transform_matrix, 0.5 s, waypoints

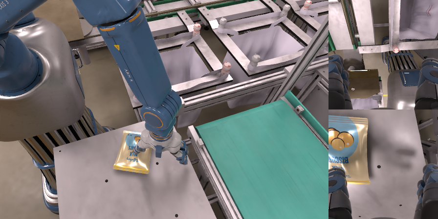R 364 -433 917, 0 0 -100, 88 -47 0, 115, tips 0 -72 116, 15 70 117, -15 70 117. L 447 191 1145, 0 0 -100, 0 -100 0, 115, tips 0 72 116, 15 -71 117, -15 -71 117. Camera 265 -699 1524, 22 54 -81, 94 -35 2
right matrix: 0.470 0.883 0.000 0.364 0.883 -0.470 -0.001 -0.433 -0.001 0.000 -1.000 0.917; gripper: 0.115; thumb: 0.000 -0.072 0.116; index: 0.015 0.070 0.117; middle: -0.015 0.070 0.117
left matrix: 1.000 0.000 -0.001 0.447 0.000 -1.000 0.000 0.191 -0.001 0.000 -1.000 1.145; gripper: 0.115; thumb: 0.000 0.072 0.116; index: 0.015 -0.071 0.117; middle: -0.015 -0.071 0.117

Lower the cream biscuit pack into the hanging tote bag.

right matrix: 0.477 0.879 -0.001 0.312 0.879 -0.477 -0.001 -0.403 -0.001 -0.001 -1.000 0.926
left matrix: 1.000 0.000 0.000 0.448 0.000 -1.000 0.000 0.191 0.000 0.000 -1.000 1.145
